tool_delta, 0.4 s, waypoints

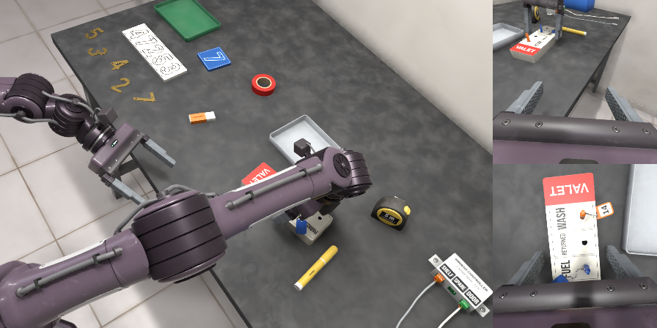R 185 823 476, -25 94 24, 69 0 73, 98. L -109 788 494, 81 41 -41, -45 0 -89, 98. Camera 1705, 8 82 57, 100 -10 0

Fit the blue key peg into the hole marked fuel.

R517497454500500500500 L500500500
